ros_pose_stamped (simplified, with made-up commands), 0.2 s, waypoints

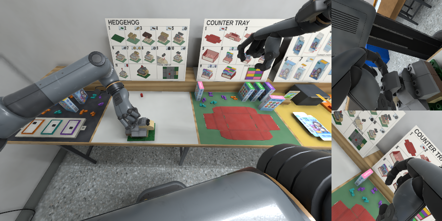R 399 -378 304, -1 -1 -100, 100 1 -1, 23, tips 17 19 108, 26 74 109, 6 44 74, -13 40 66. L 410 35 104, -13 -49 -86, 99 -5 -12, 14, tips 17 -25 107, 26 -67 109, 6 -45 63, -14 -43 56. Head -14 51. Camera 124 -19 493, 61 -15 -77, -24 -97 0
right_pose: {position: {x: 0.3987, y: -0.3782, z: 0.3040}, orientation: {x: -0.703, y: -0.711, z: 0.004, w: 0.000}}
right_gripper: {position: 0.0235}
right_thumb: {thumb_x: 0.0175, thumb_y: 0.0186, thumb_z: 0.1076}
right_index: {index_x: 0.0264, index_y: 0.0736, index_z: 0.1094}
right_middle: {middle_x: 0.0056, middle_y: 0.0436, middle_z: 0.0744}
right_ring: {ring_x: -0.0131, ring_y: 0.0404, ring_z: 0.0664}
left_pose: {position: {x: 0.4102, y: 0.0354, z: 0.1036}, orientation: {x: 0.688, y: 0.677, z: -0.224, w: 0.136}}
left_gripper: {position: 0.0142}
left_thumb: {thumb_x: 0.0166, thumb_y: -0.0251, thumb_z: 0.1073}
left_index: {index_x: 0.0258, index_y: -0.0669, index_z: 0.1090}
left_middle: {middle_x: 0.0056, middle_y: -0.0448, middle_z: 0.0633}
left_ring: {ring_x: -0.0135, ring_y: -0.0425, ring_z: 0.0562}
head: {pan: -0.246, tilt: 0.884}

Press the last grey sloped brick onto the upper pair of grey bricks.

right_pose: {position: {x: 0.3991, y: -0.3781, z: 0.3039}, orientation: {x: -0.704, y: -0.711, z: 0.004, w: 0.000}}
right_gripper: {position: 0.0236}
right_thumb: {thumb_x: 0.0177, thumb_y: 0.0187, thumb_z: 0.1080}
right_index: {index_x: 0.0258, index_y: 0.0737, index_z: 0.1094}
right_middle: {middle_x: 0.0056, middle_y: 0.0434, middle_z: 0.0743}
right_ring: {ring_x: -0.0133, ring_y: 0.0407, ring_z: 0.0662}
left_pose: {position: {x: 0.4098, y: 0.0334, z: 0.0975}, orientation: {x: 0.687, y: 0.677, z: -0.226, w: 0.136}}
left_gripper: {position: 0.0000}
left_thumb: {thumb_x: 0.0195, thumb_y: -0.0412, thumb_z: 0.1011}
left_index: {index_x: 0.0248, index_y: -0.0505, index_z: 0.1005}
left_ring: {ring_x: -0.0134, ring_y: -0.0426, ring_z: 0.0561}
